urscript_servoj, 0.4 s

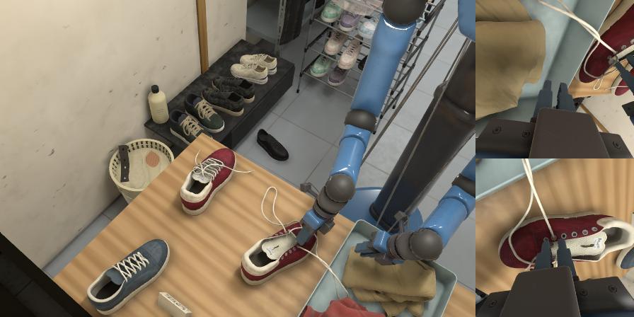R joints -32 20 89 -13 -89 -65, 566 32 916, 39 -1 -92, 92 9 39, 13. L joints 9 -3 114 32 -102 30, 445 159 910, 18 -50 -85, 45 -72 52, 13. Torso joints 720. Base. Camera 1045 342 2039, -35 -47 -81, -82 57 2
servoj([-0.5605, 0.3478, 1.5476, -0.2194, -1.5592, -1.1338]) # right
rq_move(220) # right
servoj([0.1652, -0.0515, 1.9894, 0.5614, -1.7831, 0.5276]) # left
rq_move(221) # left
set_torso([0.720])
set_base([0.000, 0.000, 0.0000])

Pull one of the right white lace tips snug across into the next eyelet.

servoj([-0.5663, 0.3518, 1.5379, -0.2275, -1.5537, -1.1621]) # right
